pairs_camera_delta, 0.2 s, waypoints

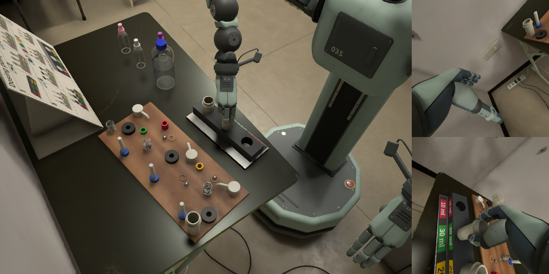R 62 -65 923, -2 58 81, -3 81 -58, 25, tips 13 21 104, 20 59 105, 5 58 105, -9 35 47. L 302 184 619, -1 56 83, 73 -57 39, 81, tips 13 10 103, 18 -89 104, 3 -89 105, -11 -90 102. Base. Camera 827, 1 -56 -83

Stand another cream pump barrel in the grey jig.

R: position x=-1 y=+9 z=+12 grip=-15 thumb thumb_x=+1 thumb_y=+10 thumb_z=-2 index index_x=-1 index_y=-6 index_z=-1 middle middle_x=+0 middle_y=-5 middle_z=-1 ring ring_x=+0 ring_y=+0 ring_z=+0 | L: position x=+0 y=+0 z=+0 | base forward=+0 left=+0 turn_left=+0.0
